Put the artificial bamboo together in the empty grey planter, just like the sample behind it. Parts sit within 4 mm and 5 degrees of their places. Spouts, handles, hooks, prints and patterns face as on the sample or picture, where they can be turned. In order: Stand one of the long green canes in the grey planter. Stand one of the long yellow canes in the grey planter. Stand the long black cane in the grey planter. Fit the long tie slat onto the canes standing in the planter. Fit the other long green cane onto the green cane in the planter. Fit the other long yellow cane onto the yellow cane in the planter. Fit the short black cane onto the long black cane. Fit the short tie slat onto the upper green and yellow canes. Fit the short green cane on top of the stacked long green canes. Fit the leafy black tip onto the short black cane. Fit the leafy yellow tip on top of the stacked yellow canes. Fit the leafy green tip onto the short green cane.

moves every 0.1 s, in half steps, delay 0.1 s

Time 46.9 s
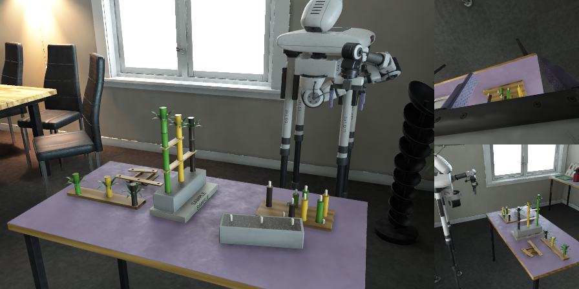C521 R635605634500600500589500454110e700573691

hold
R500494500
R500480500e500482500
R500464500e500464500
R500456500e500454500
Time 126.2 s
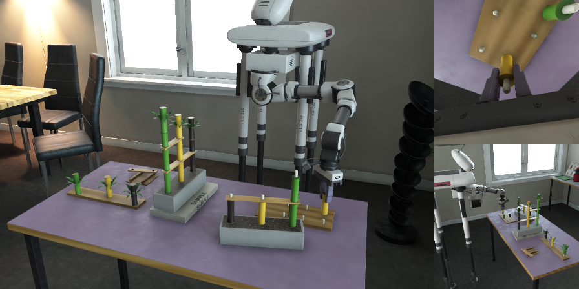C521 R599671559499600500469500595022e634589639

R461428477
R441428467
R425432459
R420434458
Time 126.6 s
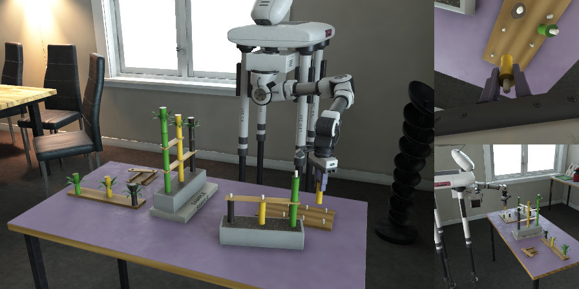C521 R590656554500600500469500595022e630582635

R417438457
R417440457
R417440457
R417440457
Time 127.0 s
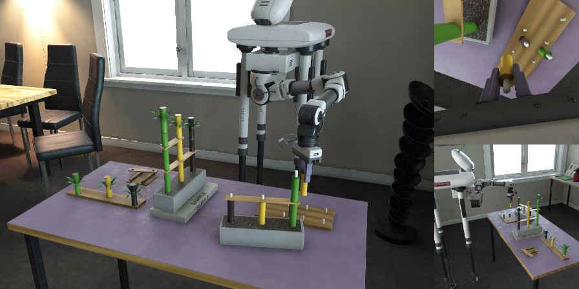C521 R573643545500600500469500595022e620576624

R419440456
R417440457
R417444457
R417448457
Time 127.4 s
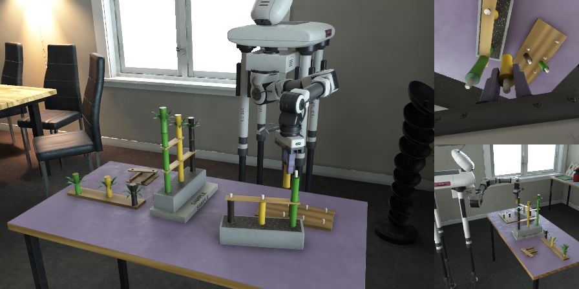C521 R556631536500600500469500595022e606572614

R425460459
R438474466
R459492476
R476504488
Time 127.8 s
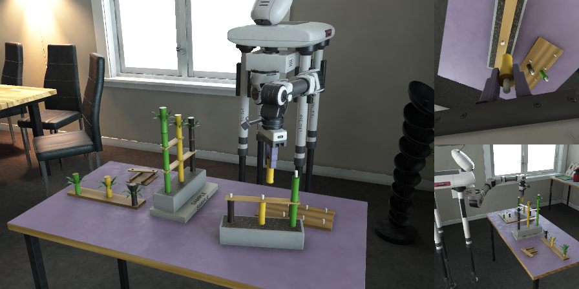C521 R541623528500600500469500595022e590571606

R490508494
hold
R500500500
hold
R498500501
R495508498
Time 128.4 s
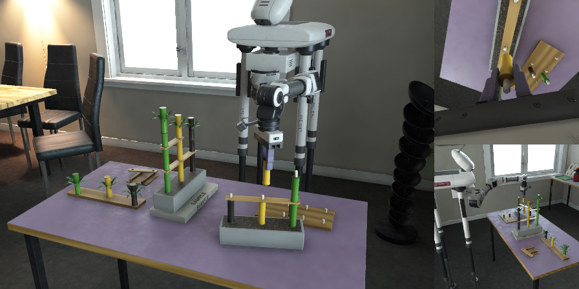C521 R539624527500600500469500595022e586572604

R489518496
R487532496
R488540495
R494538496
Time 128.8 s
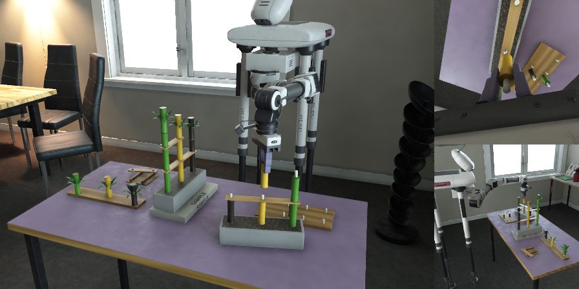C521 R537628526500600500469500595022e585573603

R499530498
R501526502
R501526502
R500526500
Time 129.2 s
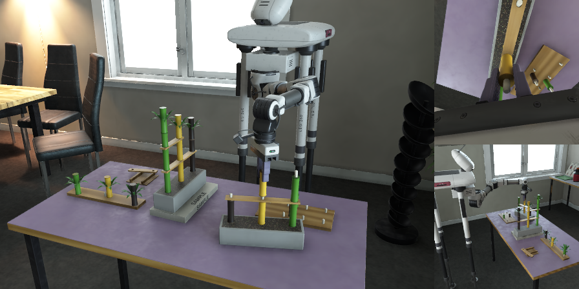C521 R537635526500600500469500595022e586577602

R501532497
R501534497
R501532497
R502528499502500499500
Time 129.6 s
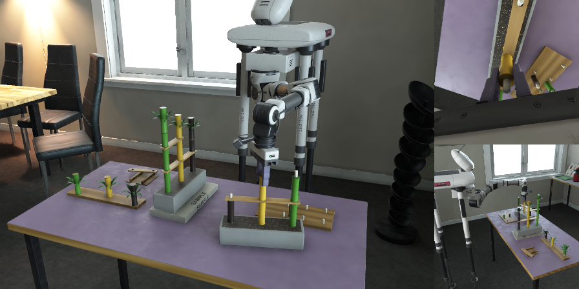C521 R536638526499600500469500595022e586578602

hold
hold
R502522499
R500514500
R500508500
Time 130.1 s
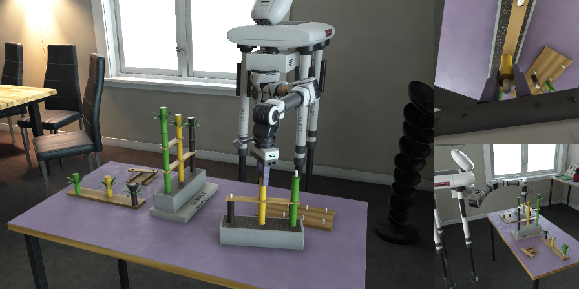C521 R536638526500600500469500595022e586578602

R500502500500500500524
hold
hold
hold
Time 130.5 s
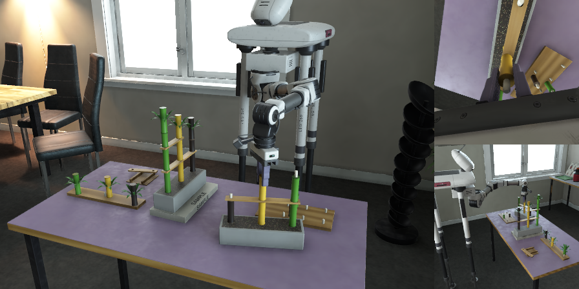C521 R536638526500600500469500595022e586578602

R500500500
hold
hold
hold
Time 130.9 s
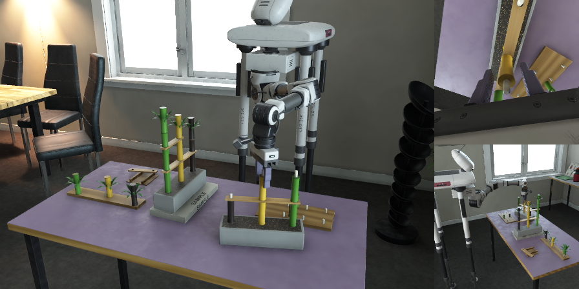C521 R536638526500600500469500595046e586578602

R500488500
R500474500
R502452504
R506440508
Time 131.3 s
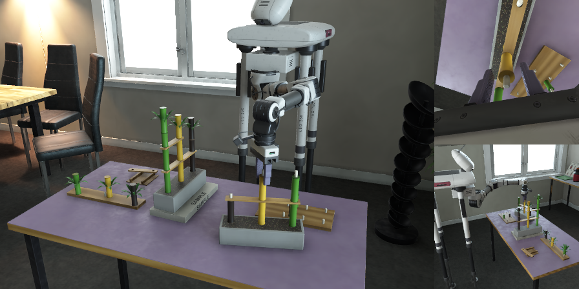C521 R536634526500600500469500595046e586577602

R518448518
R532470533
R549502547
R559530560
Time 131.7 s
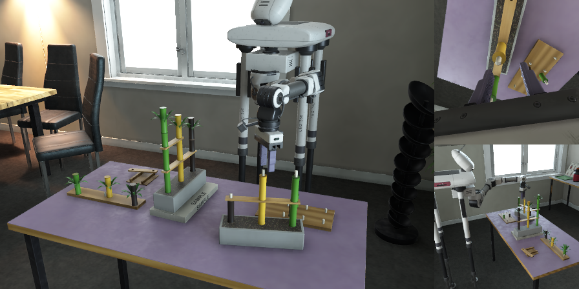C521 R541626531500600499469501595046e590571605

R565552566502500499500
R565564566
R564570564
R560574561
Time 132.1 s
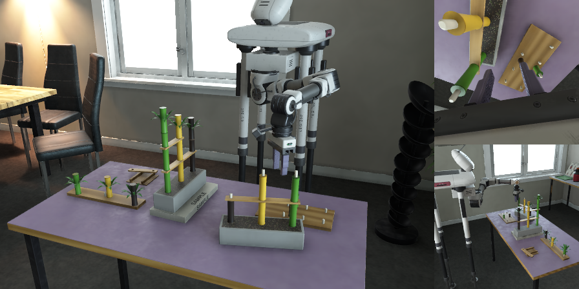C521 R554637544500600500469500595046e607572615

R556580557
R550584551
R541584540
R529576530
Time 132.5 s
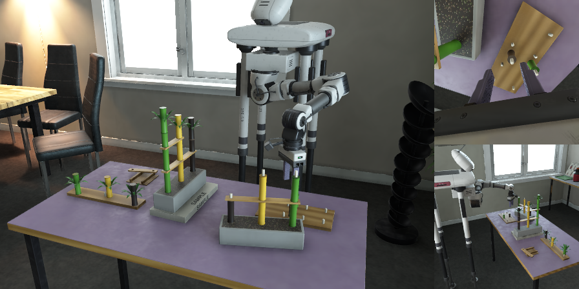C521 R566653556500600500469500595046e620577624

R515558517
R506538508
R501518502
hold
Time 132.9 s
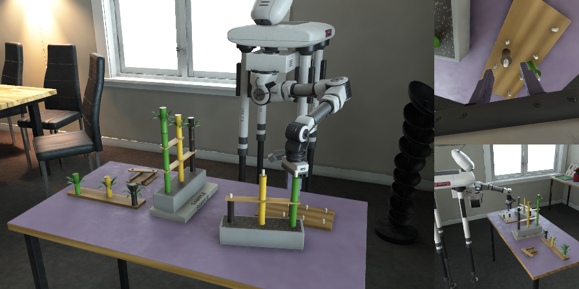C521 R569664559500600500469500595046e624583627

hold
hold
R501508497
R501520497
R501540497
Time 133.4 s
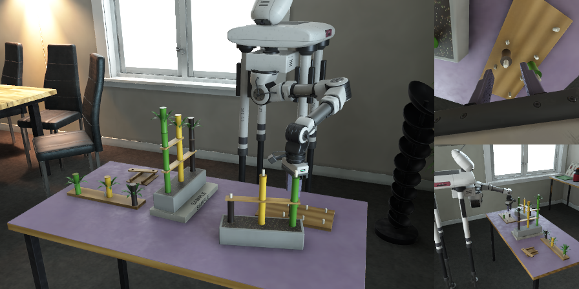C521 R569665559500600500469500595046e624583627

R501552497
R502556499
R500550500
R500538500
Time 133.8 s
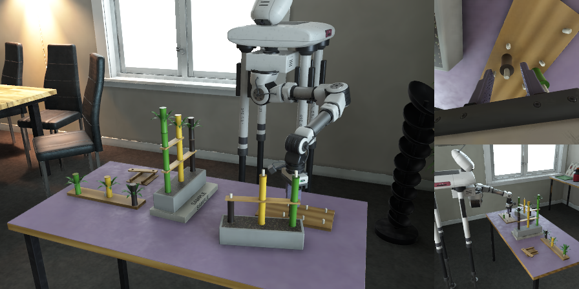C521 R569676558500600500469500595046e623589625

R500524500
R500510500
hold
hold
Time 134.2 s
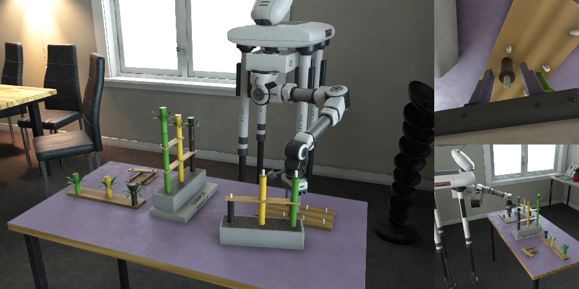C521 R569680558500600500469500595046e623592625

R500500500500500500460
R500500500500500500460
R500500500500500500460
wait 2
R500500500500500500469
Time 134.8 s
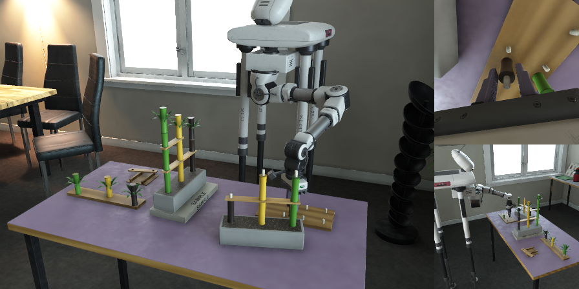C521 R569680558500600500469500595024e623592625

hold
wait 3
R500488500
R499472498
R493444495
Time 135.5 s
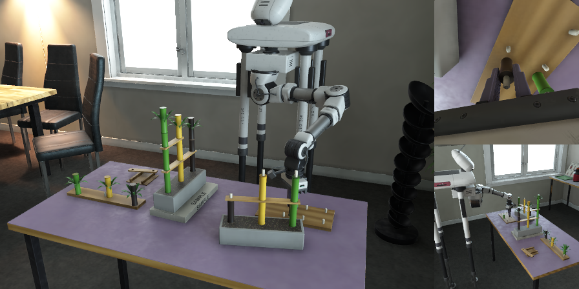C521 R569678558500600500469500595022e623591625

R482422491
R459412481
R440412470
R425418462
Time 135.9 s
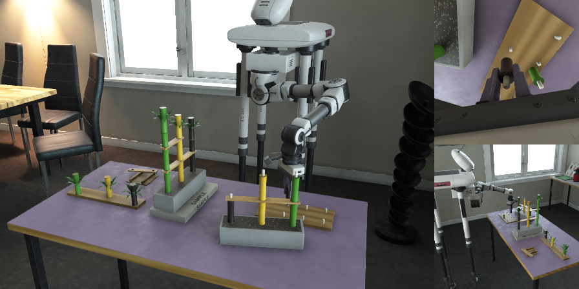C521 R563663555500600500469500595022e621584624

R417426459
R413432457
R412436455
R410438456
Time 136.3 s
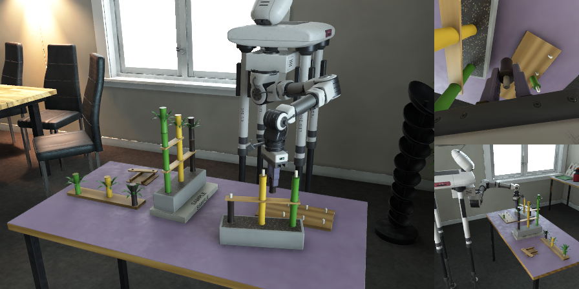C521 R546647547500600500469500595022e609578614

R410440456
R409440454
R409444454
R417456459
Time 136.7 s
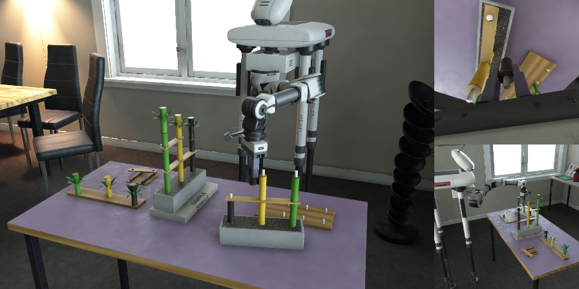C521 R527635538500600501469500595022e591574605

R428470465
R452490475
R472506485
R490508494
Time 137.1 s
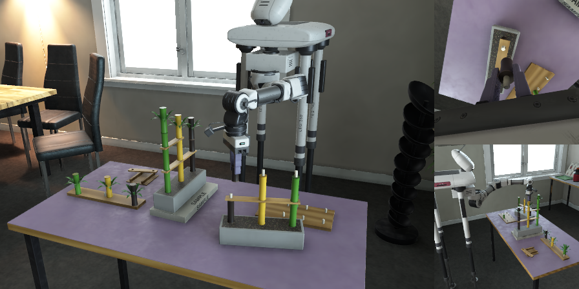C521 R514630531500600500469500595022e574574600

hold
R500500500
hold
R500502500
R496508497
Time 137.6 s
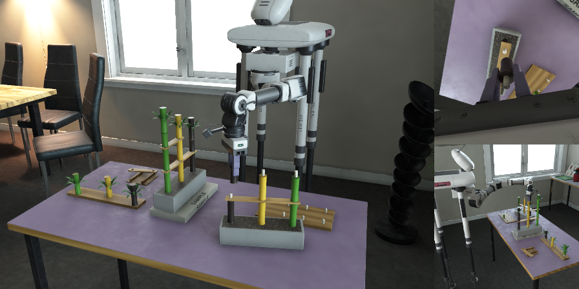C521 R513631531500600500469500595022e572575599

R491518496
R487532493
R487540493498500501500
R493538495
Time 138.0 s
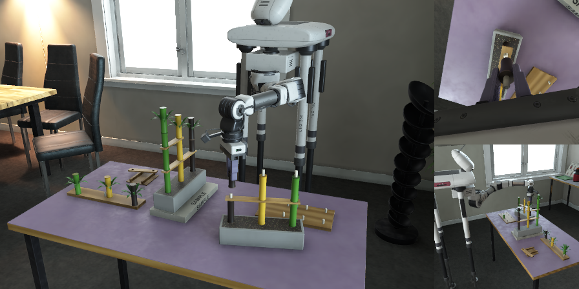C521 R511635530500600500469500595022e571577598

R497530499
R500526500
R500526500
R500528500
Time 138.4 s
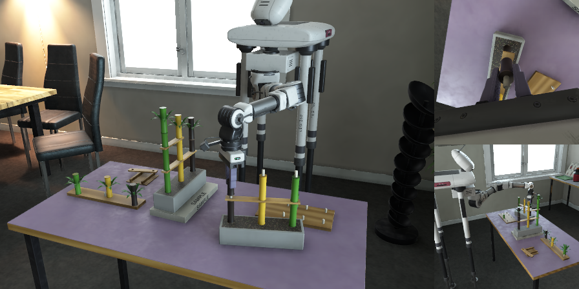C521 R511642529500600499469501595022e571580598

R500532500
R500536500
R500532500
R500532500502500499500
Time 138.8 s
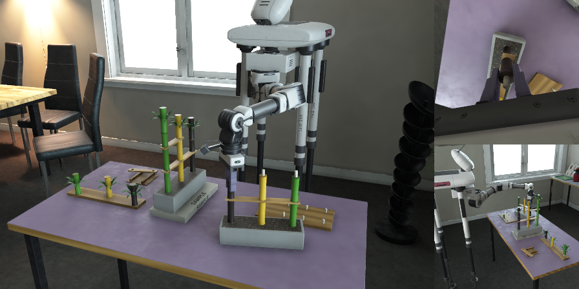C521 R511644529500600499469501595022e571582597

hold
hold
R500524500
R500516500
R500510500
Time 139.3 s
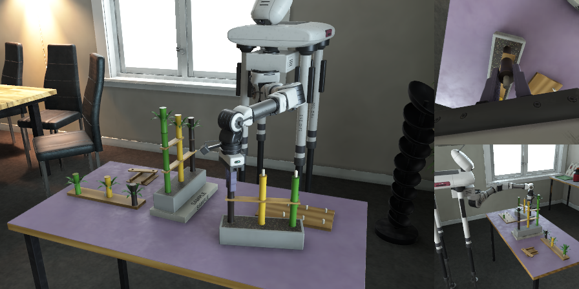C521 R511644529500600499469501595022e571582597

R500504500500502500524
hold
hold
hold
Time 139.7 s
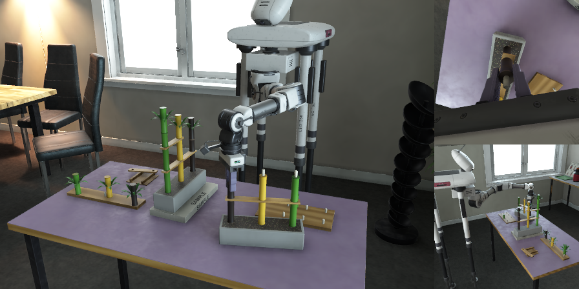C521 R511644529500600499470501595022e571582597

R500500500
hold
hold
hold
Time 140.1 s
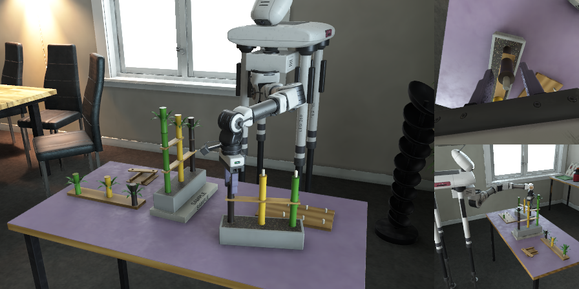C521 R511644529500600499470501595046e571582597

hold
R500490500
R498474501
R498452505
R496432513503500501500
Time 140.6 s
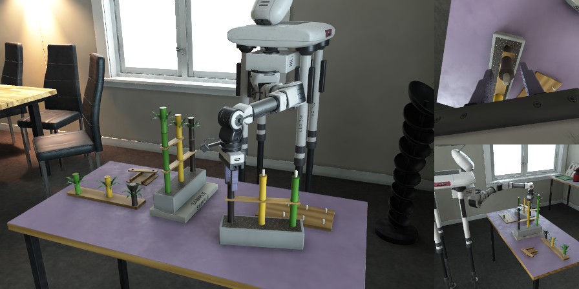C521 R511641529500600499470501595046e571580598

R489418528503502501500
R482412545502504499494
R479414560500506500500
R476418568500506500500
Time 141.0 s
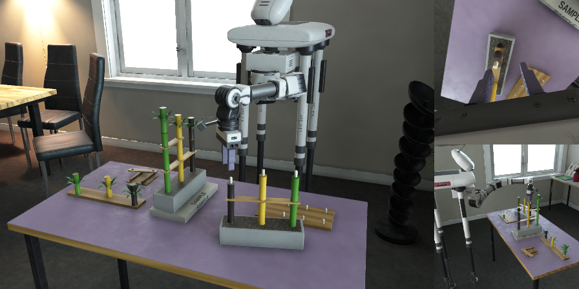C521 R508624536500600500472500596046e572572600

R475426574500506500500
R472430577502508499500
R472432577502508499500e509474513
R472432577502508499500e505480511
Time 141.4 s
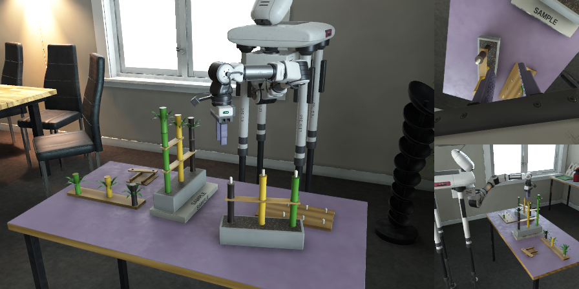C521 R503608552500600500477500597040e575562604

R475438569500506500500e504478512
R479446560501506502500e499474512
R484464544503506501500
R491478527502506499500
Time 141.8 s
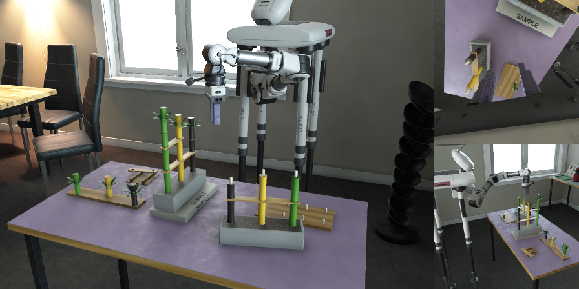C521 R498596566500600500481500598040e576557607

R495490512
hold
hold
hold
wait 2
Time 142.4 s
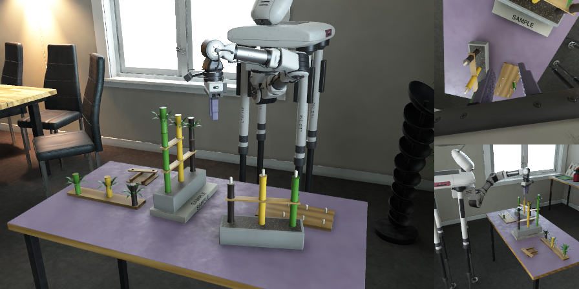C521 R497594568500600500483500599040e576555608

B493498500
B479494500
B463489500
B451485500
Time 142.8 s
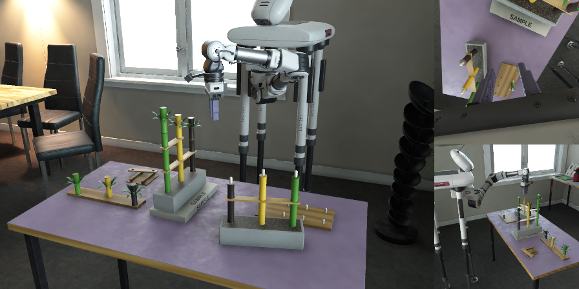C521 R498595572500600501483499599040e576556611

B445483500
B445483500
B450485500
B460488500
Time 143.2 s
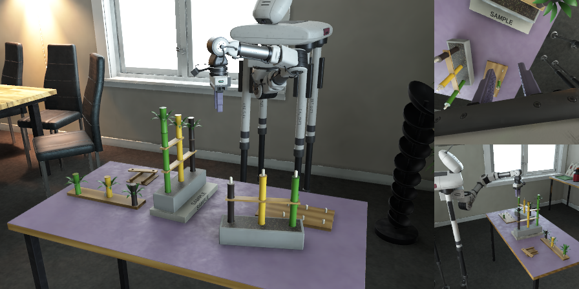C521 R502594596500600500483500599040e580555633

B474493500
hold
hold
hold
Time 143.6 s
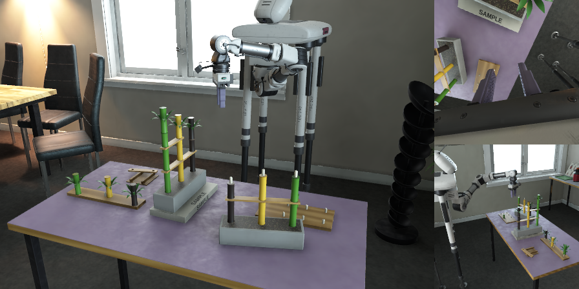C521 R504594606500600500483500599040e583555646

hold
hold
hold
hold
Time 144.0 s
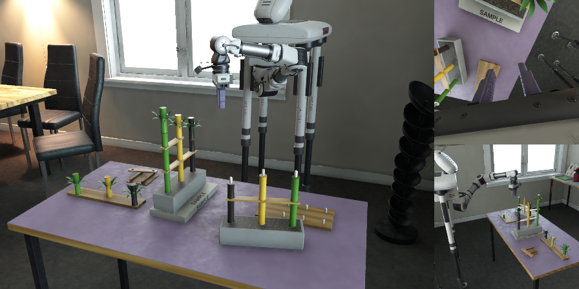C521 R504594605500600500483500599040e583555645

R490502507500502500500
R477502516500504500500
R456504532500506500500e475506490
R437506543500506500500e461520481
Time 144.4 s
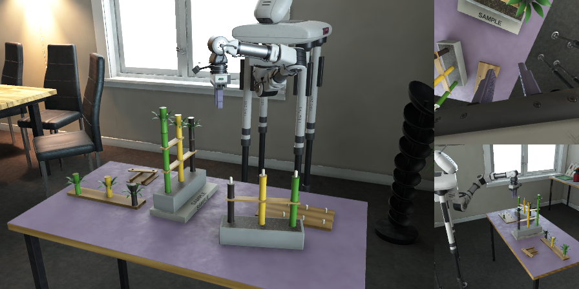C521 R501594607500600500485500599040e581555645

R421508556500506500500e448518482
R411508563500506500500
R407510568500506500500
R406514566500506500500
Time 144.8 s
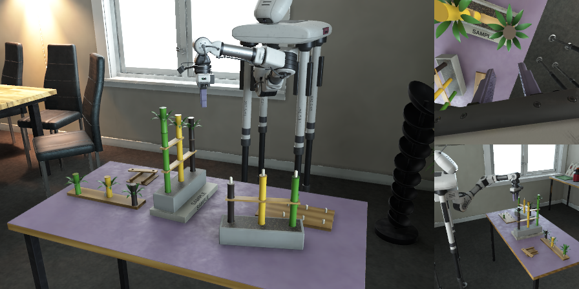C521 R484596619500600500489500599040e571558642

R408522562500508500500
R409530560501508502500
R412542556501508502500
R413552553500506500500
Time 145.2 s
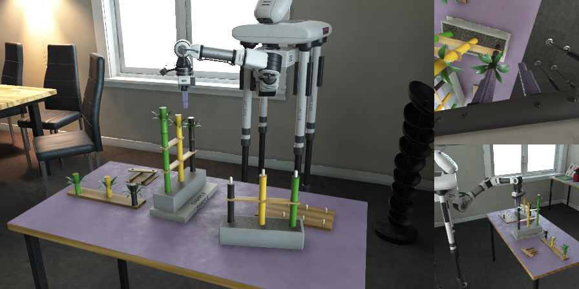C521 R465601632500600500495500600040e555559641

R415560550500506500500
R418564546499508503500
R422570542499508503500
R426574540500508500500
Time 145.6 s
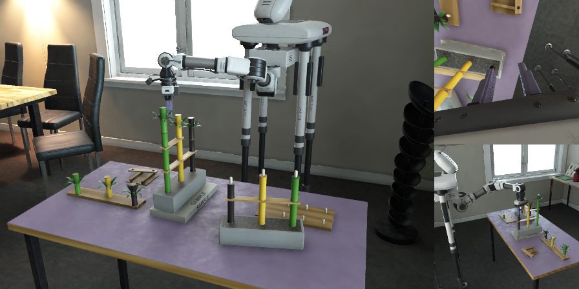C521 R448614643500600500500500600040e540564642

R427578537500508500500
R428582535500508500500
R430584534499506503500
R433586532499506503500
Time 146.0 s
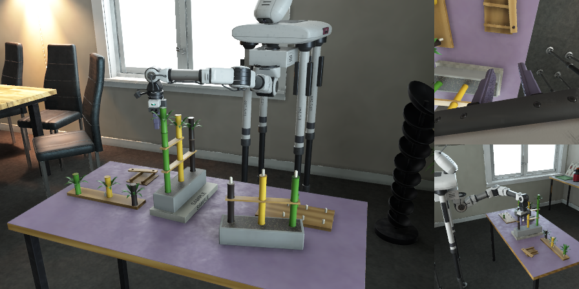C521 R433630650501600500505500600040e524572645

R437588530500508500500
R437590530500508500500
R440594528500506500500
R446594525499506503500
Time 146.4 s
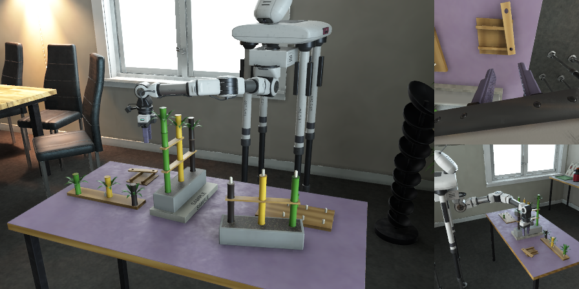C521 R419649657501600500511500599040e511583650

R456590520499506503500
R467580515498506501500
R482560509500506500500
R493538504
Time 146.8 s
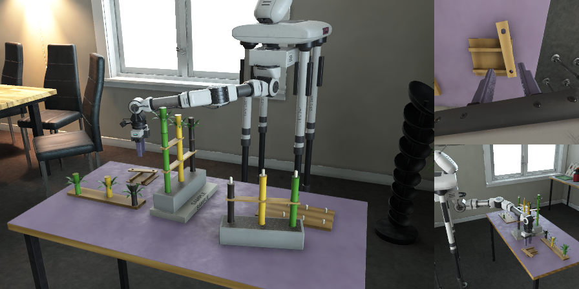C521 R411667661501600500515500599040e501594657

R498518501501502502500
hold
hold
hold
